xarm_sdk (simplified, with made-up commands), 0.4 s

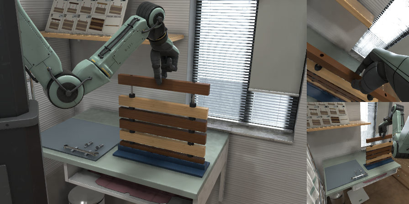R 248 -552 1077, -1 -1 -100, 67 -74 0, 6, tips 20 37 149, 22 71 150, 9 54 76, -13 52 68. Base. Camera -745 -152 1342, 89 -33 -31, -34 -94 1
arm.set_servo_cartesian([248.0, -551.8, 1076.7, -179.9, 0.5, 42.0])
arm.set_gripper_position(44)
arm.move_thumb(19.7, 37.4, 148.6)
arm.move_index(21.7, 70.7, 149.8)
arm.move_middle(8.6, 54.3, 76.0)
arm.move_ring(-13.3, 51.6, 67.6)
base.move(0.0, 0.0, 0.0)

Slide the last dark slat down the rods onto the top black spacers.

arm.set_servo_cartesian([246.8, -552.1, 1040.2, -179.9, 0.5, 41.9])
arm.set_gripper_position(0)
arm.move_thumb(20.7, 42.4, 147.6)
arm.move_index(22.7, 66.7, 148.8)
arm.move_middle(8.6, 54.3, 76.1)
arm.move_ring(-13.3, 51.7, 67.6)
base.move(0.0, 0.1, 0.0)
